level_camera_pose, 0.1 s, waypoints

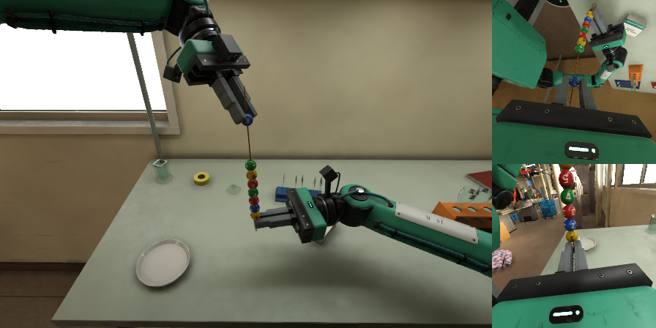R 29 372 329, -99 4 -17, -17 -4 99, 4. L -4 148 357, 49 69 -53, 62 15 77, 19. Base. Head 1 35. Camera 500, 0 57 82, 100 0 0
R507593332401504483483496599004 L499537339549569447562515577019 B500500500 E500500

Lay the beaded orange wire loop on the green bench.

R507593332401504484484498599000 L500546337550569447562514577016 E501500
